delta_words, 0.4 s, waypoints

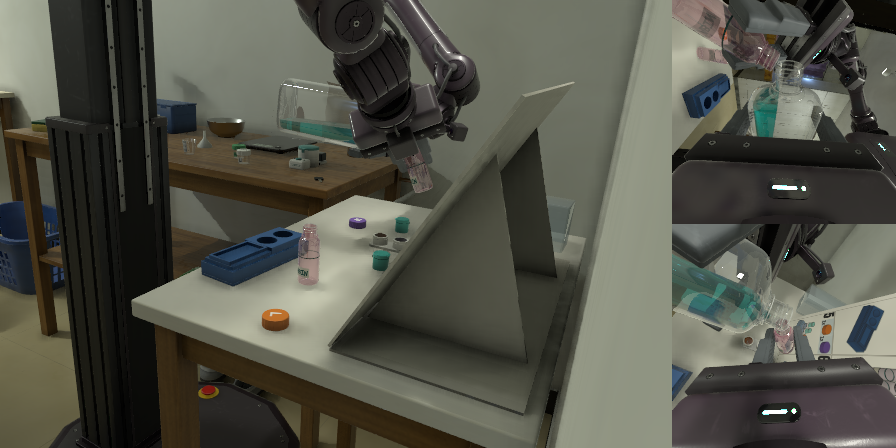R 119 140 745, 39 61 69, 90 -41 -14, 26. L 44 95 775, -61 -2 -79, 7 -100 -3, 82. Base. Camera 289, 2 31 95, 100 -5 0

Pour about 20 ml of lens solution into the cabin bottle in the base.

R right 0 close 26 L up 1 tipleft 1 close 10 B500500500
